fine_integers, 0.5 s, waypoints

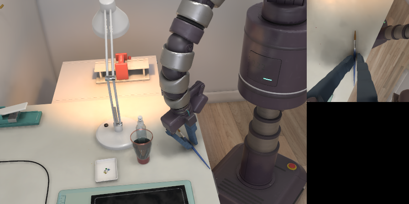R 492 -64 13, -28 6 -96, -94 19 29, 14. Camera 1233 451 863, -59 -54 -60, -66 75 -4
49205,-6419,1265,18632,-22734,-3354,1392

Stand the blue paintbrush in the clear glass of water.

47827,-6728,1316,24108,-15931,-2260,1393
